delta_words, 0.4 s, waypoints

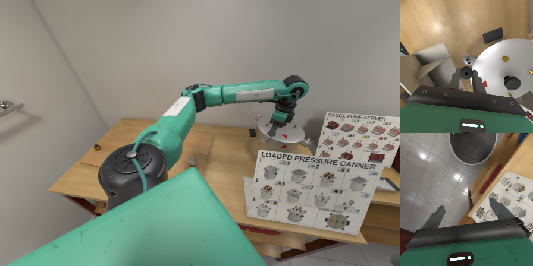R 368 306 -25, 0 100 0, -54 0 84, 110. L 335 403 466, 0 100 0, 62 0 78, 27. Base. Head 57 41. Camera 1453, 0 66 75, 100 0 0

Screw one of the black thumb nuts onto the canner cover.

R left 1 L left 4 down 3 away 4 close 26 B500501500 E500500
